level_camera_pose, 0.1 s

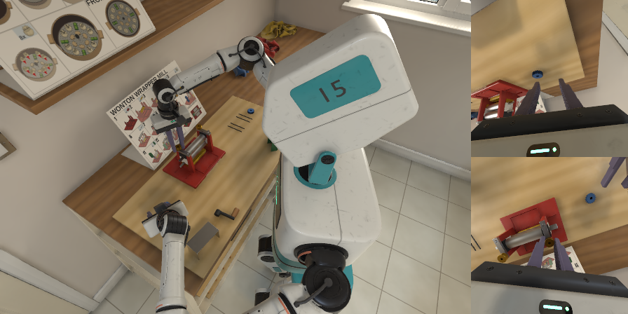R -223 763 690, 0 100 0, -86 0 -51, 24. L -272 834 452, -43 71 57, -80 0 -60, 50. Base. Camera 1773, 0 77 64, 100 0 0
R444691423500600500414500449024 L432709363457571557420500440050 B500500500

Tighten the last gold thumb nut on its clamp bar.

R444691422500600500400500492015 L432708363
